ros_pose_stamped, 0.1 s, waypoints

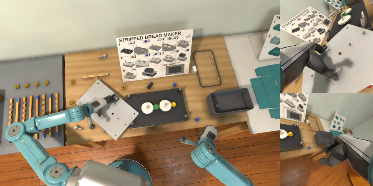R 418 -320 263, 0 0 -100, 87 -49 0, 26, tips 15 26 125, 24 67 126, 7 67 126. L 475 195 53, 5 -12 -99, -89 44 -9, 95, tips 15 4 125, 21 -106 123, 4 -107 124. Base. Camera 247 -74 1195, 31 8 -95, 25 -97 0
right_pose: {position: {x: 0.4176, y: -0.3204, z: 0.2633}, orientation: {x: -0.862, y: -0.507, z: 0.002, w: 0.000}}
right_gripper: {position: 0.0261}
right_thumb: {thumb_x: 0.0146, thumb_y: 0.0259, thumb_z: 0.1247}
right_index: {index_x: 0.0242, index_y: 0.0670, index_z: 0.1256}
right_middle: {middle_x: 0.0065, middle_y: 0.0672, middle_z: 0.1255}
left_pose: {position: {x: 0.4754, y: 0.1949, z: 0.0532}, orientation: {x: 0.527, y: -0.848, z: 0.063, w: 0.011}}
left_gripper: {position: 0.0951}
left_thumb: {thumb_x: 0.0151, thumb_y: 0.0037, thumb_z: 0.1253}
left_index: {index_x: 0.0210, index_y: -0.1063, index_z: 0.1230}
left_middle: {middle_x: 0.0041, middle_y: -0.1065, middle_z: 0.1245}
base: {forward: 0.0000, left: 0.0000, turn_left: 0.000}

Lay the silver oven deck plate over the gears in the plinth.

right_pose: {position: {x: 0.4184, y: -0.3201, z: 0.2627}, orientation: {x: -0.862, y: -0.508, z: 0.000, w: 0.002}}
right_gripper: {position: 0.0262}
right_thumb: {thumb_x: 0.0147, thumb_y: 0.0265, thumb_z: 0.1247}
right_middle: {middle_x: 0.0065, middle_y: 0.0668, middle_z: 0.1255}
left_pose: {position: {x: 0.4764, y: 0.1948, z: 0.0544}, orientation: {x: 0.526, y: -0.847, z: 0.070, w: 0.007}}
left_gripper: {position: 0.0801}
left_thumb: {thumb_x: 0.0172, thumb_y: -0.0492, thumb_z: 0.1214}
left_index: {index_x: 0.0202, index_y: -0.0745, index_z: 0.1267}
left_middle: {middle_x: 0.0041, middle_y: -0.0876, middle_z: 0.1254}
base: {forward: 0.0000, left: 0.0004, turn_left: -0.001}
